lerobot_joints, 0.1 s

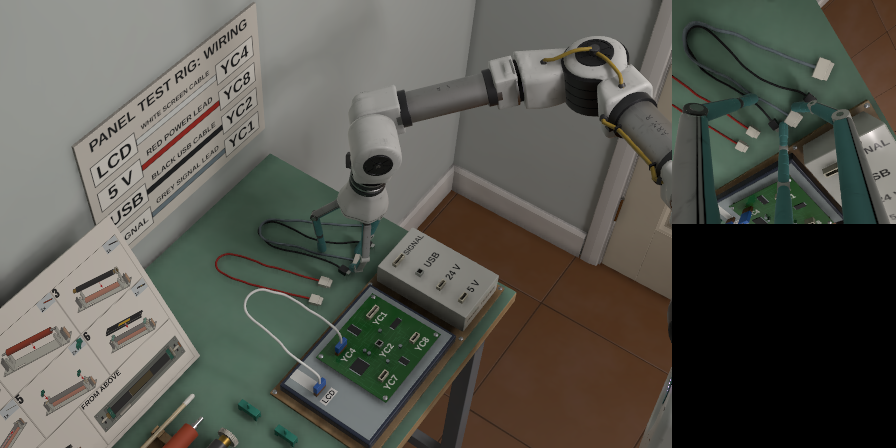R joints 87 48 -100 81 -94 70 22, 614 -243 16, 12 2 -99, -97 -21 -12, 48, tips 0 -51 199, 18 9 202, -18 9 202. Torso joints 385. Base. Camera 142 731 1437, 29 -56 -78, -89 -46 0
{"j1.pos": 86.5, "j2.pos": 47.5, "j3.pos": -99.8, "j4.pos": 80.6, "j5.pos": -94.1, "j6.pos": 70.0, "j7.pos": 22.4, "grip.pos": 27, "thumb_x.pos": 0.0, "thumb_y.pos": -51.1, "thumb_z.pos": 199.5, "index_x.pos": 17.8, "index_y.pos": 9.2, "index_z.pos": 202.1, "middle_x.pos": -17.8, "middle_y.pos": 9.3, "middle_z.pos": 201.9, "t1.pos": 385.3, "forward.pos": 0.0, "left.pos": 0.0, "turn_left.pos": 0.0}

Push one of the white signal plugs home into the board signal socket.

{"j1.pos": 87.0, "j2.pos": 47.8, "j3.pos": -99.6, "j4.pos": 81.2, "j5.pos": -93.9, "j6.pos": 70.6, "j7.pos": 22.5, "grip.pos": 19, "thumb_x.pos": 0.0, "thumb_y.pos": -51.6, "thumb_z.pos": 199.7, "index_x.pos": 11.3, "index_y.pos": 7.8, "index_z.pos": 200.9, "middle_x.pos": -11.3, "middle_y.pos": 7.8, "middle_z.pos": 200.6, "t1.pos": 385.3, "forward.pos": 0.0, "left.pos": 0.0, "turn_left.pos": 0.0}
